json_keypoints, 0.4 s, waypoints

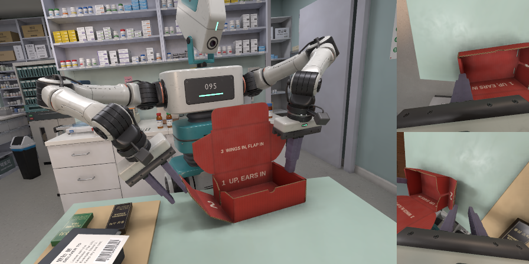R 415 -226 947, -20 48 -86, -1 -87 -48, 33. L 432 128 949, -20 1 -98, -2 -100 -1, 0. Base. Camera 938 -318 1242, -92 29 -24, 32 94 -9
{"right": {"points": [438.2, -283.4, 1050.0, 414.9, -202.9, 960.1, 414.5, -249.5, 934.3]}, "left": {"points": [456.0, 126.9, 1066.9, 431.5, 118.3, 949.3, 431.9, 138.3, 949.5]}, "base": [0.0, 0.0, 0.000]}

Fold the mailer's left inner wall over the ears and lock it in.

{"right": {"points": [441.1, -231.0, 1081.3, 417.6, -135.5, 1001.7, 416.7, -204.1, 960.1]}, "left": {"points": [456.2, 124.7, 1056.7, 430.9, 115.4, 939.3, 431.4, 135.4, 939.3]}, "base": [-0.2, -0.2, 0.000]}
